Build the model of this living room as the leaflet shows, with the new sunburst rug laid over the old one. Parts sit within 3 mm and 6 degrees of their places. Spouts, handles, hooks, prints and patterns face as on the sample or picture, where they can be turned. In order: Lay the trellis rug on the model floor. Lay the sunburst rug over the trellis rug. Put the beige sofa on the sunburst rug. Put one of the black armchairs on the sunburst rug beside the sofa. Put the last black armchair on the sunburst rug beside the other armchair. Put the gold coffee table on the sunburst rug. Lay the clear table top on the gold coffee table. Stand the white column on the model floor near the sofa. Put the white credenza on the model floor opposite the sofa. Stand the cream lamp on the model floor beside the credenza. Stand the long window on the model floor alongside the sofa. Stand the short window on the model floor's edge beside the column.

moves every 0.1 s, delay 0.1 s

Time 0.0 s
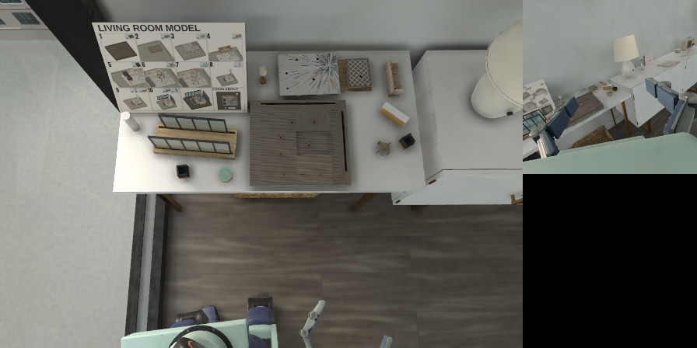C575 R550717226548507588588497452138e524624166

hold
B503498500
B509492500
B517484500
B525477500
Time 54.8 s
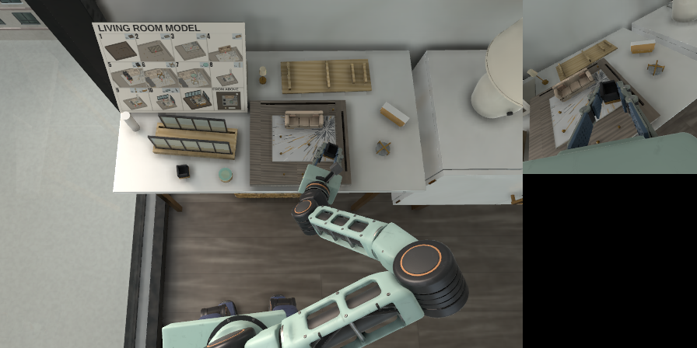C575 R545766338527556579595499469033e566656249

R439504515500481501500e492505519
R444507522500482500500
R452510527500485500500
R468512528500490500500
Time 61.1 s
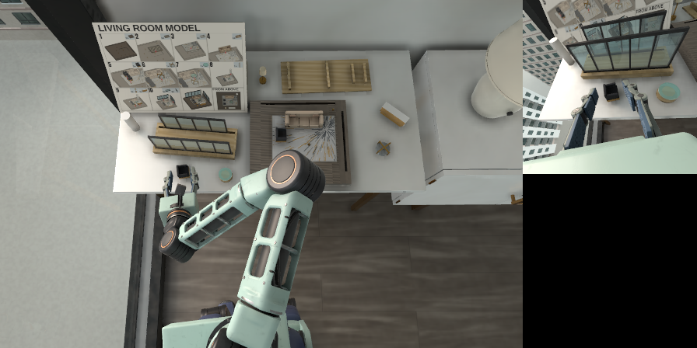C575 R441776323487560579599499517056e517684296

R498515506
R499516507
R498515507
R499513506499500500482
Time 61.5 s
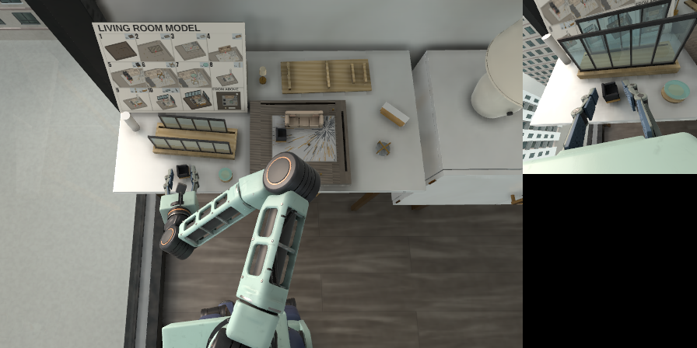C575 R440782326488559580599500515056e515689296

R500507504
R500502501
Re497497501
R500500500500500500485
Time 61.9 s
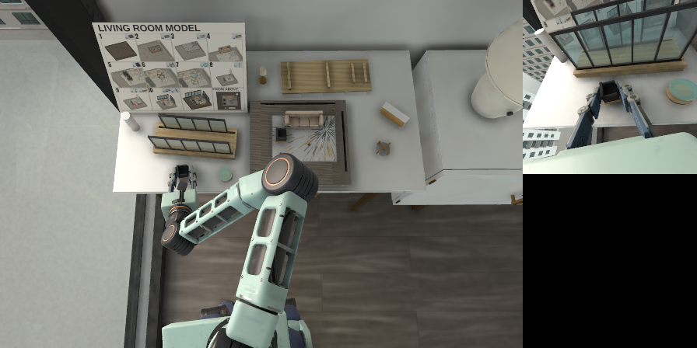C575 R440786328488560579599500515038e514691296

hold
hold
R500500500
R500498500
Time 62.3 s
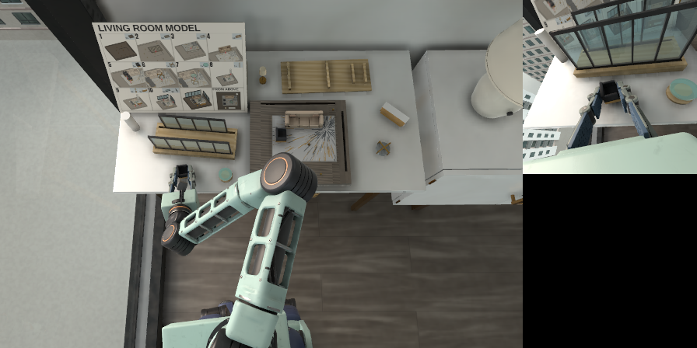C575 R440786328488560579599500515033e514690296

R500490500
R501480500
R505469501
R510462501
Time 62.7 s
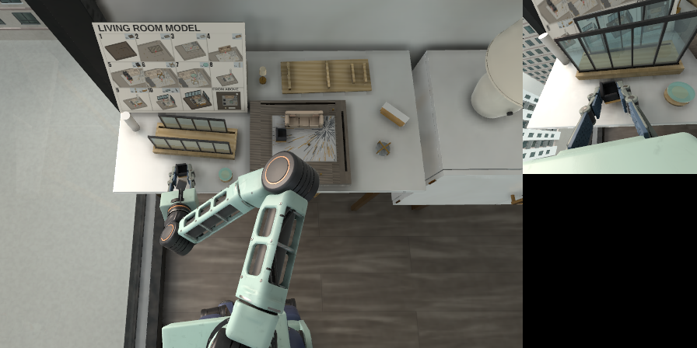C575 R440780328488560579599500515033e517684296

R522458503501501499500
R533459505501502499500
R542465507500503500500
R547472508500503500500
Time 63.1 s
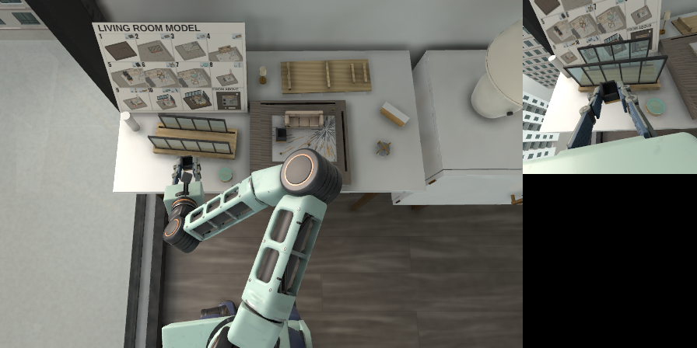C575 R449764329490560579599499513033e526671291

R550478509500503500500
R553483509500503500500
R554489509500504500500
R555494509500504500500
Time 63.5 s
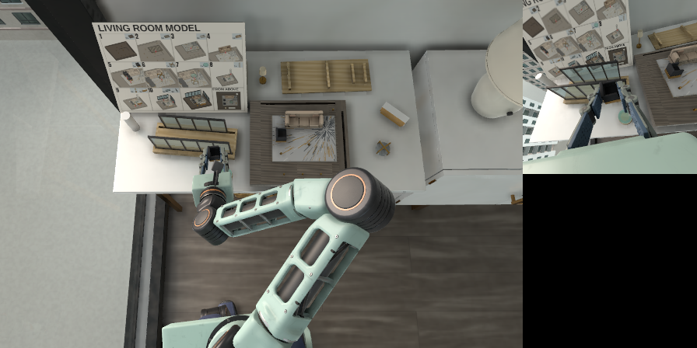C575 R474753333494560579600500508033e547652272

R556499510501503500500
R556505510501503500500
R554513509500504500500
R550520509500504499500
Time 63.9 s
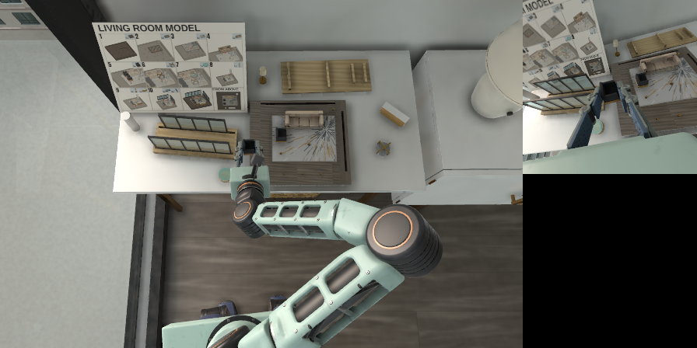C575 R499754337498560580600500503033e559650256

R542529508500503499500
R533536506500502500500
R519534503
R508526501
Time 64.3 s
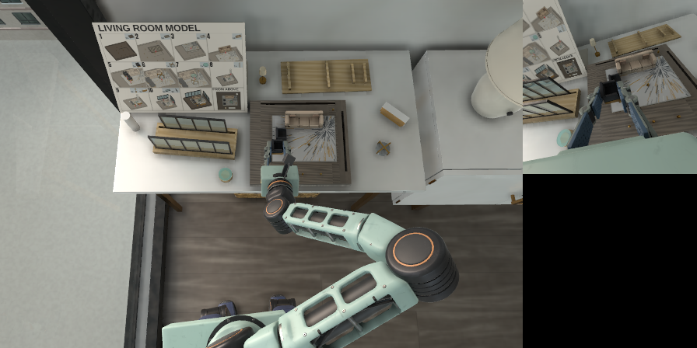C575 R516767340501560580600499500033e566662252

R502514500
hold
hold
hold
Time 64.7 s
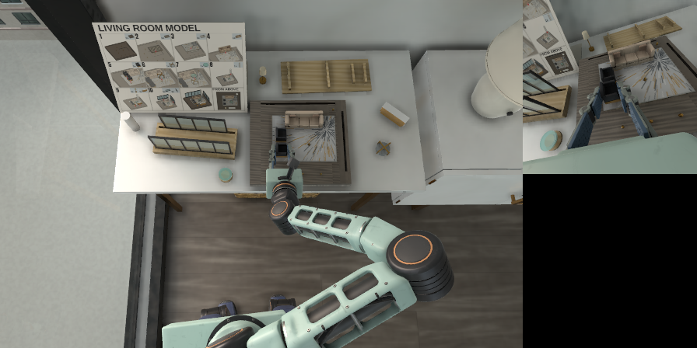C575 R517772340501560580600499499033e567665252

R500500500
R500501500
R501504500
R501507500
R501508500
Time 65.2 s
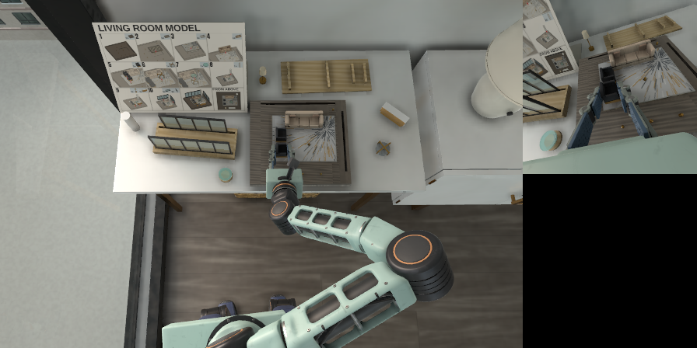C575 R517773340501560580600499500033e567667253

R500507500
R500506500
R500505500
hold
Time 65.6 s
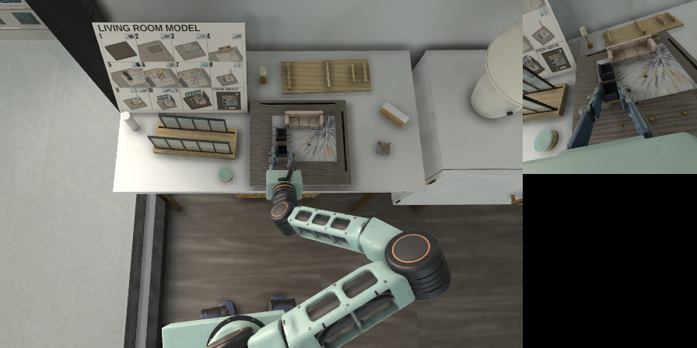C575 R517776340501560580600499499033e567670253

hold
R500501500499500500517
hold
hold
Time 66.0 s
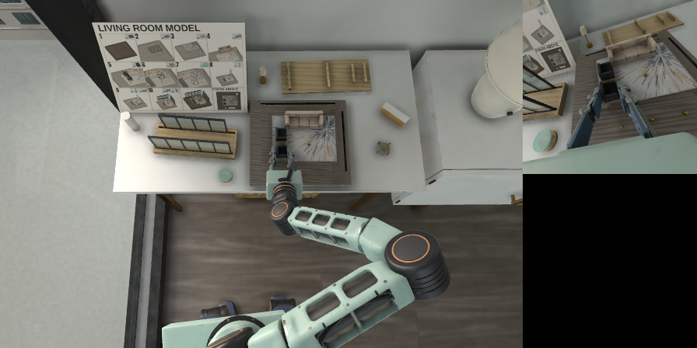C575 R517777340501560580600499499033e567670253

hold
R500498500
R500493497
R500487493
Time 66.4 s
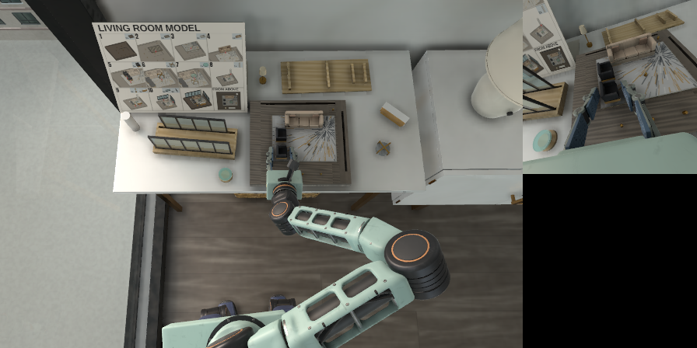C575 R517776340501561579600499499050e567668253

R500478489
R501473487500501500500e499471488
R508476488500503500500e498474488
R517482492501507500506e500481488
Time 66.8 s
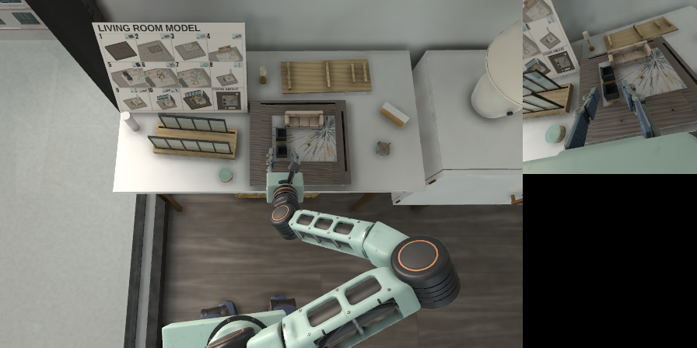C575 R517767335502561580600499498050e567658248

R528488497501511500500
R537494501501515500509
R542498504501517500500
R545502505501519500506
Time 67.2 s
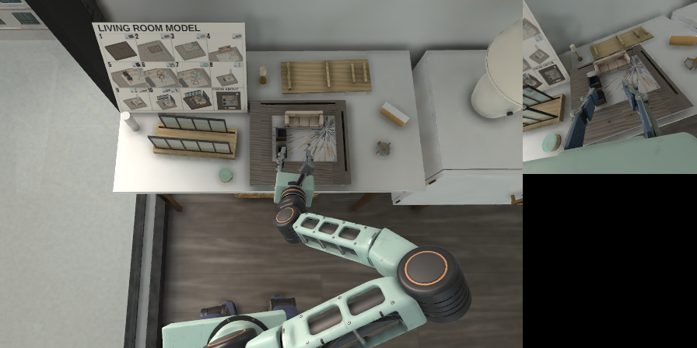C575 R528762333514560579599499483061e567655245

R548504506501520499500
R550505507501520499505
R550507507501520499500
R549509508501520499500
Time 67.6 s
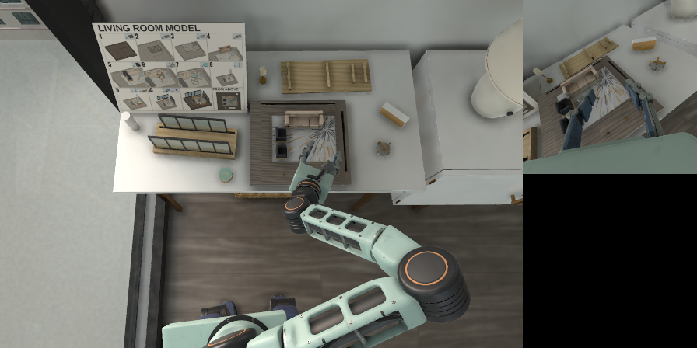C575 R552764336539558572588500453071e568659246

R549510508501520499500
R550512508500520499500
R549514509500519499500
R545515510501517499500
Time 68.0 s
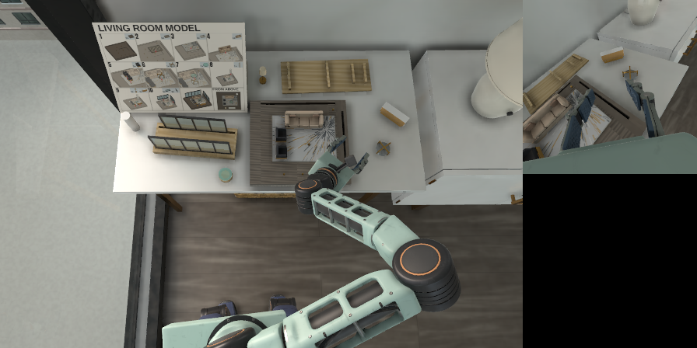C575 R571768339557557559573499431071e568664249

R542517509501515499500
R535517508500512499500
R524515507500508500500
R513512505
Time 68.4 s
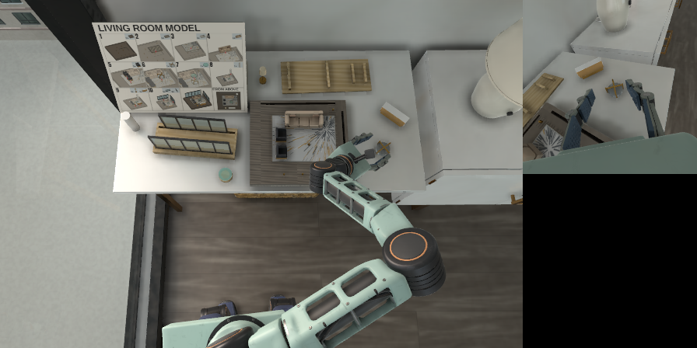C575 R589775343569556545555499417071e567673255

R505507502500501500500
hold
hold
hold
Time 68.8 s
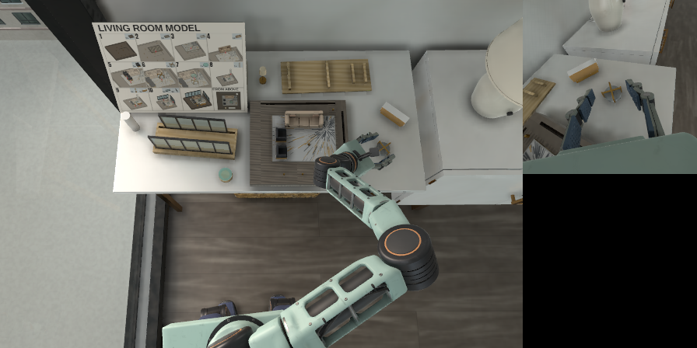C575 R593778344571556543552499415071e566676256

R503503501500498500500
R505507502500497500500
R507512502500497500500
R507514503501497500500
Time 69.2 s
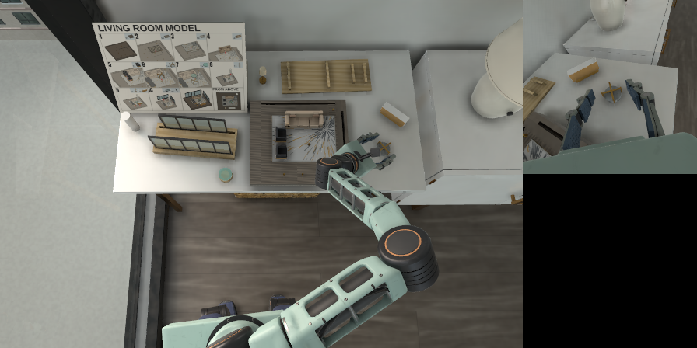C575 R594779345570556545554499416071e566677256

R507513504
R505511503500499500482
R502507502
hold
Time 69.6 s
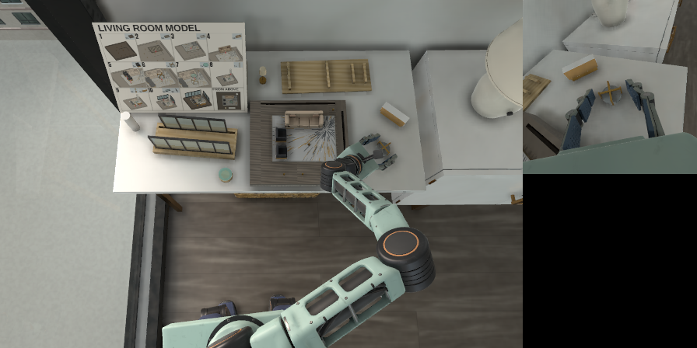C575 R597786346569556547557500418068e567682256

hold
R500500500500500500486
hold
hold
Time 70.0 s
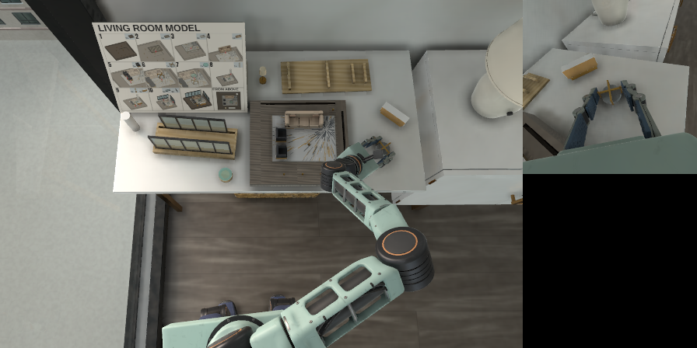C575 R597786346569556547557500418050e567682256

hold
R500498500
R500490500
R498480500
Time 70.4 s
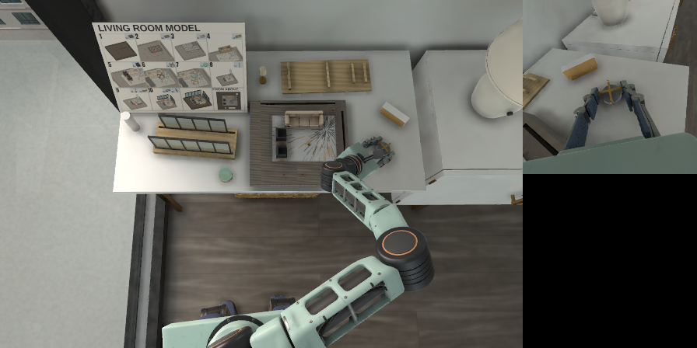C575 R597785346569556547557500418048e567681256

R486473500500499500500
R472471501500498500500
R458474501500496500500
R449479501500496500500
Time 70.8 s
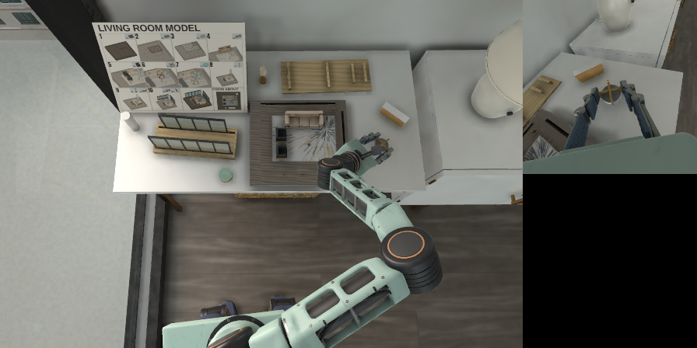C575 R588773346567556549559500419048e566671256

R444484501500496499500
R442488502500495499500
R441493502500495500500
R443496501500495500500e486505520
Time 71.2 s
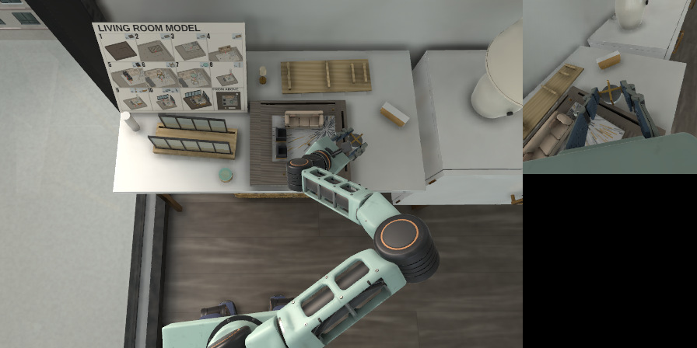C575 R567767347564555553564500423048e562667261

R444502501500495500500e484510522
R448508501500496500500e482514524
R462513501500497500500e486517519
R478516501
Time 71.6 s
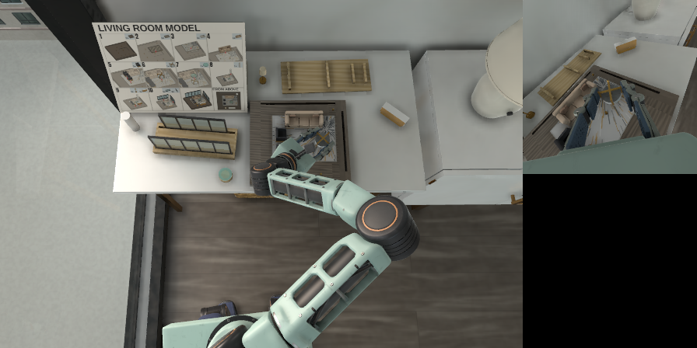C575 R540769347560555558569500428048e554673272

R491511500500499501500
hold
hold
R501500500
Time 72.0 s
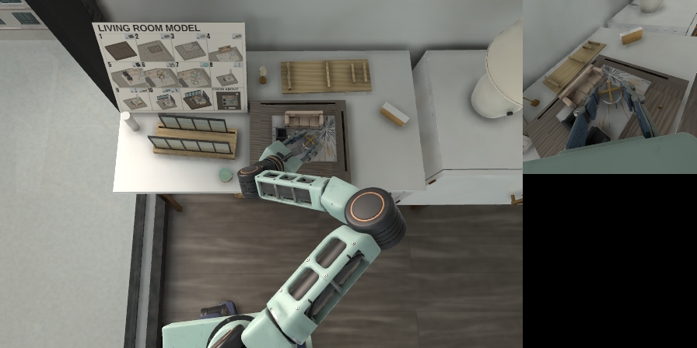C575 R537772347559556558570500429048e553676273

R500501500
R500505500
R500508501500499499500
R500508501
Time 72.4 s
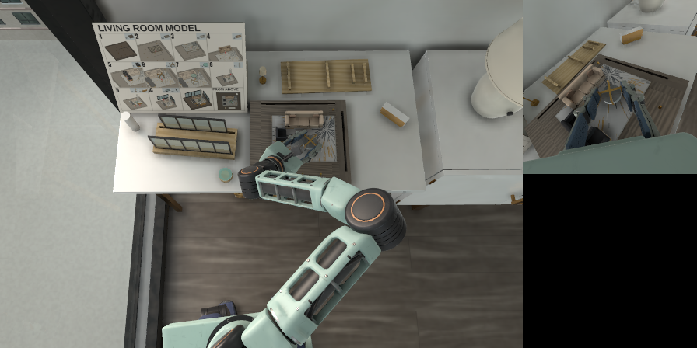C575 R537773347559556558570500429048e553676273

R500507500
R500506500
R501506500
hold
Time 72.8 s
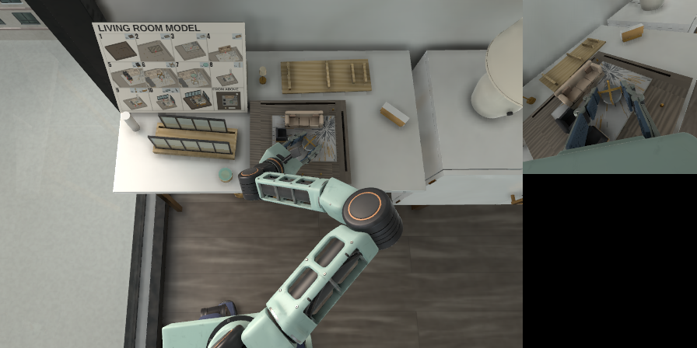C575 R537776348559555559571499429048e552678274

hold
R500501500499501500517
hold
R500501500500500500500
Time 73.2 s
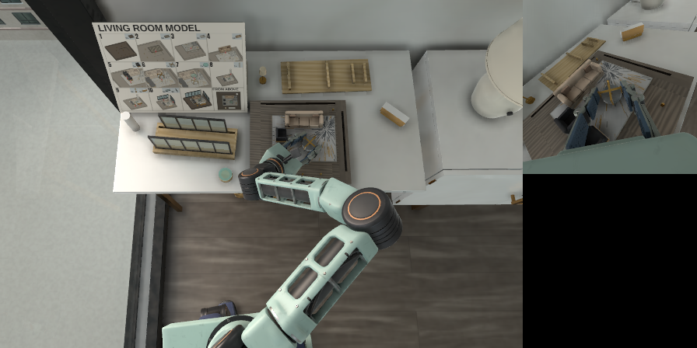C575 R537777347560556558570499429054e552679275

R500500500
hold
hold
R499495499
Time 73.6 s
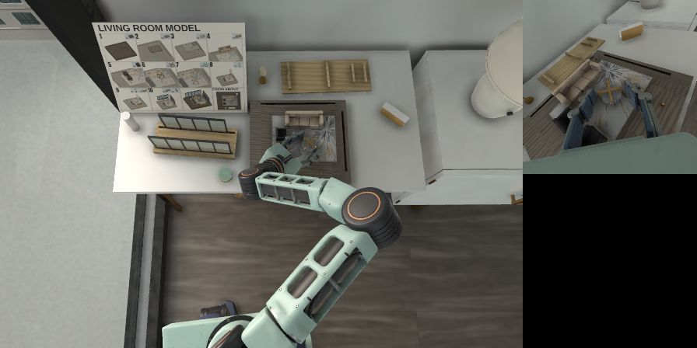C575 R537777347559556558570499429066e552679274

R496488496
R489479491500499500500
R481472486500498500500
R470473481500495500500
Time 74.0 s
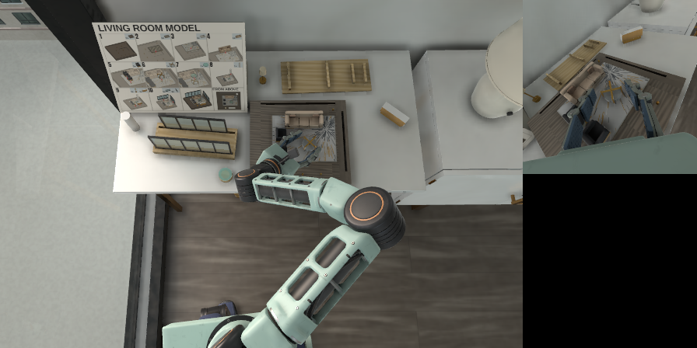C575 R533771345559556559571499430066e552675274

R458479478499491500500
R449486476499489501500
R445493476499488501500
R445498477499487500500
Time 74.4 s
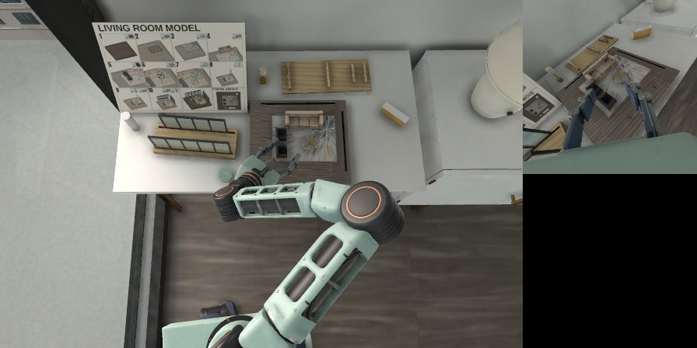C575 R511762334548557567581500442066e548669277

R444501477499486500500e480512519
R444505478499486501500e477516520
R445511480498487501500
R449518483498487501500
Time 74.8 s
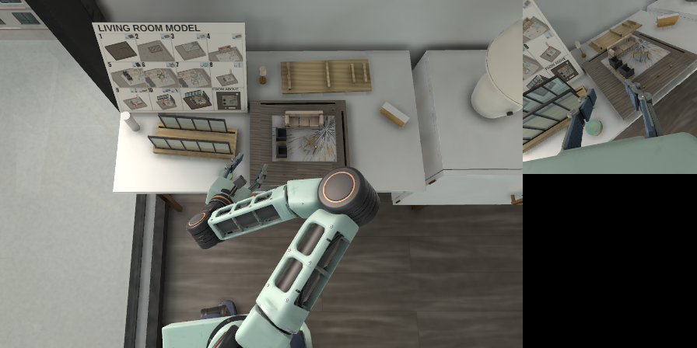C575 R490763325535558574591500458066e540673283

R454526486499488501500
R466530492499491500500
R481528499499495500500
R493520502
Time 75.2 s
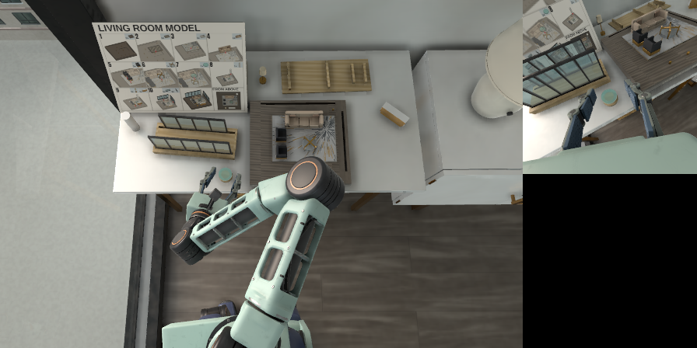C575 R472776321523560577596499472066e525686292

hold
R500502500
R500500500500499500500
hold
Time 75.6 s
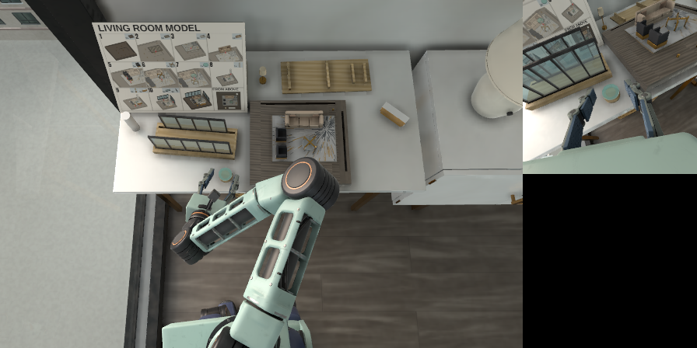C575 R472778321522560577596499473066e525688293

hold
R500507503
R500515507499500501500
R501516508
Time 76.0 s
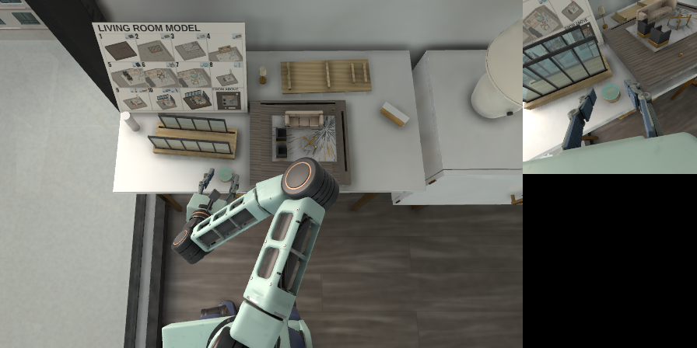C575 R472782323521560577596499474066e525689293

R502512506500500500480
R501507503
hold
hold
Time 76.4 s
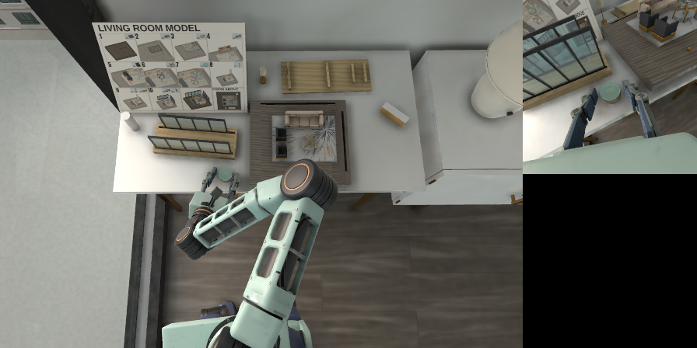C575 R472785324522560577596499474046e524691293

hold
hold
R500500500500500500485
hold
hold
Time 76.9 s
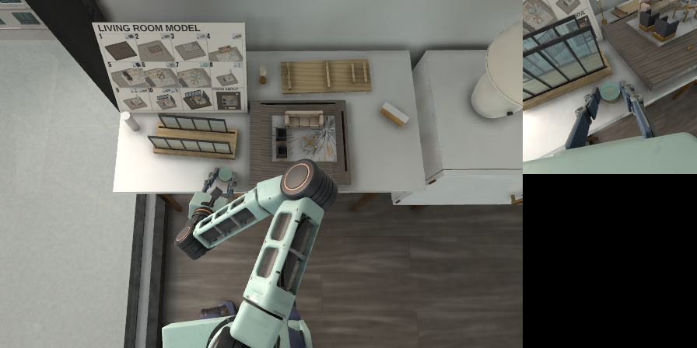C575 R472785324521560577596499474043e524691293

hold
hold
hold
R500498500
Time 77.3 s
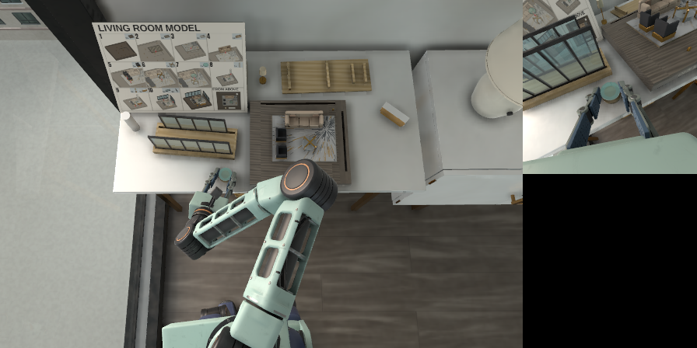C575 R472785324521560577596499474040e524691293

R500490500
R503480501
R514472504500498500500
R526469509500497500500
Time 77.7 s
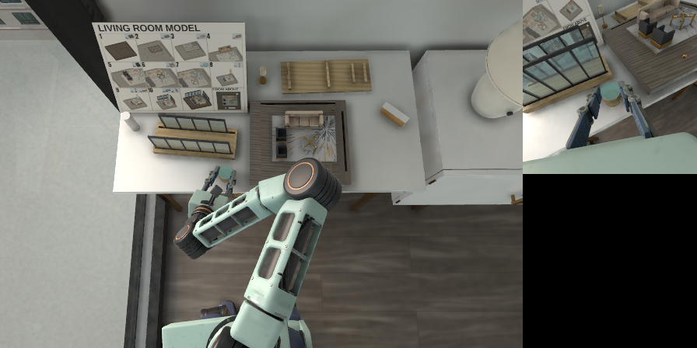C575 R474777325521560577597499475040e528684291

R540471514500495500500
R548475516500494500500
R552479517500494500500
R553482518500494500500
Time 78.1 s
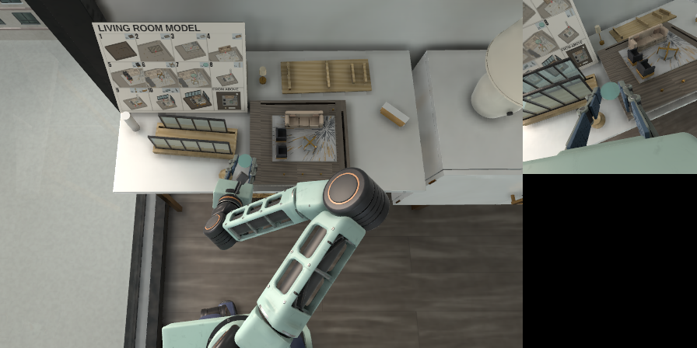C575 R491767331515560578598500481040e542667281

R555486519500494500500
R555490519500494500500
R555494519500493500500
R554499519500493500500
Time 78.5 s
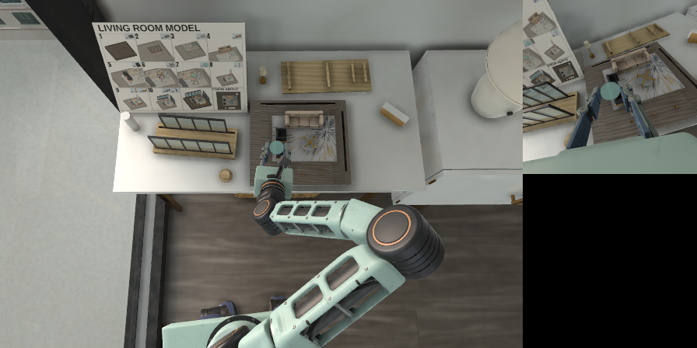C575 R515761339508560579600499491040e556650261

R552509517500494500500
R546518516500495500500e520519479
R530523510e515525490
R514522504500499500500e510523497
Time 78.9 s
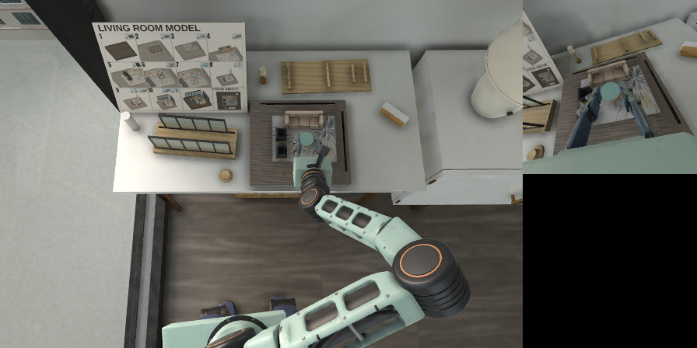C575 R537766346501561579600499499040e565652247

R504514502e505515501
R501505501e501505502
Re499500502
hold
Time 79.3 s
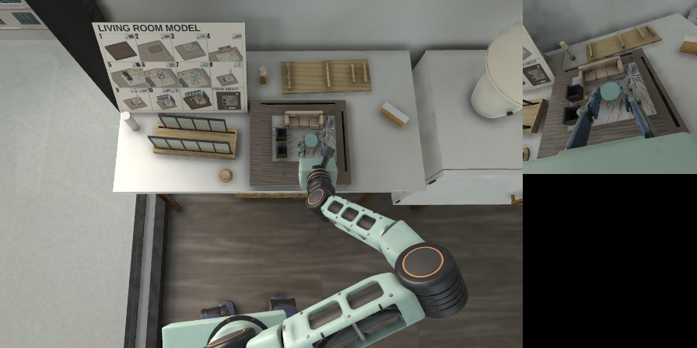C575 R539771346501561579600499500040e568659247

hold
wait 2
R499499500
hold
hold
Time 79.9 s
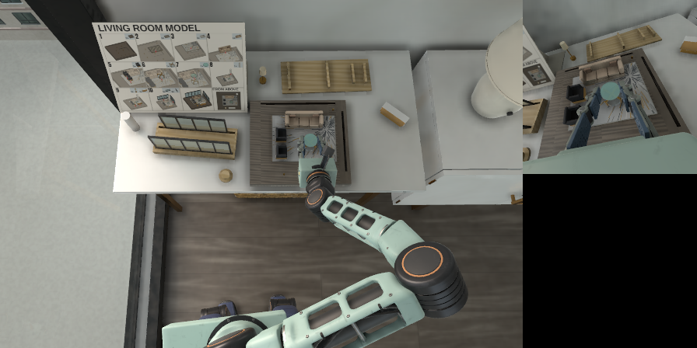C575 R539771346501561579600499500040e567658247

hold
R501504500501499501500
R501508500
R501509500
R500508500
